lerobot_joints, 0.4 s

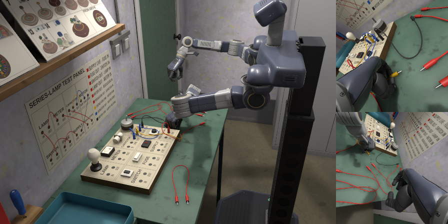R joints 56 85 -79 74 108 -72 -45, 556 -260 159, 0 0 -100, 50 87 0, 10, tips 18 29 106, 18 64 108, 6 43 74, -10 40 66, -21 39 60. L joints 4 77 -104 82 47 -95 124, 497 22 -2, 0 0 -100, -77 -64 0, 0, tips 18 -37 105, 18 -57 108, 7 -43 66, -10 -40 58, -21 -40 53. Torso joints 575. Base. Camera 79 1294 874, 29 -82 -50, -95 -30 -5
{"right_j1.pos": 56.1, "right_j2.pos": 85.2, "right_j3.pos": -78.7, "right_j4.pos": 73.9, "right_j5.pos": 107.7, "right_j6.pos": -72.2, "right_j7.pos": -45.3, "right_grip.pos": 10, "right_thumb_x.pos": 17.6, "right_thumb_y.pos": 29.3, "right_thumb_z.pos": 106.2, "right_index_x.pos": 17.5, "right_index_y.pos": 64.4, "right_index_z.pos": 107.8, "right_middle_x.pos": 6.3, "right_middle_y.pos": 43.2, "right_middle_z.pos": 74.2, "right_ring_x.pos": -10.0, "right_ring_y.pos": 40.2, "right_ring_z.pos": 66.4, "right_little_x.pos": -21.4, "right_little_y.pos": 39.2, "right_little_z.pos": 59.9, "left_j1.pos": 4.4, "left_j2.pos": 76.8, "left_j3.pos": -104.1, "left_j4.pos": 82.3, "left_j5.pos": 46.9, "left_j6.pos": -94.8, "left_j7.pos": 123.7, "left_grip.pos": 0, "left_thumb_x.pos": 17.6, "left_thumb_y.pos": -36.9, "left_thumb_z.pos": 105.0, "left_index_x.pos": 18.5, "left_index_y.pos": -56.9, "left_index_z.pos": 107.6, "left_middle_x.pos": 6.7, "left_middle_y.pos": -43.3, "left_middle_z.pos": 66.1, "left_ring_x.pos": -9.5, "left_ring_y.pos": -39.8, "left_ring_z.pos": 58.5, "left_little_x.pos": -21.2, "left_little_y.pos": -40.0, "left_little_z.pos": 53.0, "t1.pos": 575.0, "forward.pos": 0.0, "left.pos": 0.0, "turn_left.pos": 0.0}

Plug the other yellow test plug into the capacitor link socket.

{"right_j1.pos": 56.1, "right_j2.pos": 85.2, "right_j3.pos": -78.7, "right_j4.pos": 73.9, "right_j5.pos": 107.7, "right_j6.pos": -72.2, "right_j7.pos": -45.3, "right_grip.pos": 10, "right_thumb_x.pos": 17.3, "right_thumb_y.pos": 29.1, "right_thumb_z.pos": 105.3, "right_index_x.pos": 17.4, "right_index_y.pos": 64.5, "right_index_z.pos": 107.9, "right_middle_x.pos": 6.2, "right_middle_y.pos": 43.3, "right_middle_z.pos": 73.5, "right_ring_x.pos": -10.0, "right_ring_y.pos": 40.2, "right_ring_z.pos": 66.4, "right_little_x.pos": -21.1, "right_little_y.pos": 39.3, "right_little_z.pos": 60.1, "left_j1.pos": 4.4, "left_j2.pos": 77.1, "left_j3.pos": -103.8, "left_j4.pos": 82.4, "left_j5.pos": 47.1, "left_j6.pos": -95.1, "left_j7.pos": 123.5, "left_grip.pos": 0, "left_thumb_x.pos": 20.4, "left_thumb_y.pos": -50.3, "left_thumb_z.pos": 97.5, "left_index_x.pos": 21.6, "left_index_y.pos": -43.1, "left_index_z.pos": 98.8, "left_middle_x.pos": 6.7, "left_middle_y.pos": -44.3, "left_middle_z.pos": 63.1, "left_ring_x.pos": -10.5, "left_ring_y.pos": -41.5, "left_ring_z.pos": 56.2, "left_little_x.pos": -21.2, "left_little_y.pos": -41.0, "left_little_z.pos": 51.0, "t1.pos": 575.0, "forward.pos": 0.1, "left.pos": -0.1, "turn_left.pos": 0.0}
